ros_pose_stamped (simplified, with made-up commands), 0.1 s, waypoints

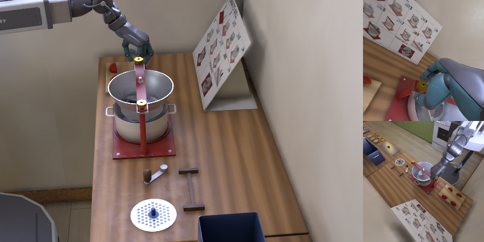R 675 5 198, -2 0 -100, 93 -37 -2, 37, tips 15 22 122, 23 73 123, 6 73 123, -9 31 78, -18 32 69. Base. Camera 460 -1678 1142, 17 80 -58, 98 -21 0
pose: {position: {x: 0.6749, y: 0.0045, z: 0.1977}, orientation: {x: -0.827, y: -0.562, z: 0.006, w: 0.006}}
gripper: {position: 0.0366}
thumb: {thumb_x: 0.0151, thumb_y: 0.0216, thumb_z: 0.1218}
index: {index_x: 0.0235, index_y: 0.0733, index_z: 0.1228}
middle: {middle_x: 0.0062, middle_y: 0.0731, middle_z: 0.1230}
ring: {ring_x: -0.0088, ring_y: 0.0312, ring_z: 0.0776}
little: {little_x: -0.0180, little_y: 0.0321, little_z: 0.0685}
base: {forward: 0.0000, left: 0.0000, turn_left: 0.000}

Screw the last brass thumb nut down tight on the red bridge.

pose: {position: {x: 0.6751, y: 0.0025, z: 0.1993}, orientation: {x: -0.503, y: -0.864, z: -0.001, w: 0.001}}
gripper: {position: 0.0373}
thumb: {thumb_x: 0.0153, thumb_y: 0.0212, thumb_z: 0.1217}
index: {index_x: 0.0234, index_y: 0.0732, index_z: 0.1229}
middle: {middle_x: 0.0062, middle_y: 0.0732, middle_z: 0.1230}
ring: {ring_x: -0.0089, ring_y: 0.0309, ring_z: 0.0771}
little: {little_x: -0.0181, little_y: 0.0325, little_z: 0.0701}
base: {forward: 0.0001, left: 0.0006, turn_left: 0.000}
